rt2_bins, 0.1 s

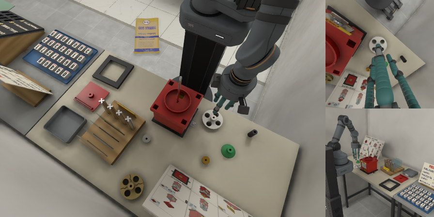R 392 233 133, -1 -1 -100, -98 18 0, 44. Base. Camera 755 191 754, -35 -21 -91, -50 86 -1

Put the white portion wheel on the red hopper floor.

0 129 129 115 128 128 125 167 128 128 128
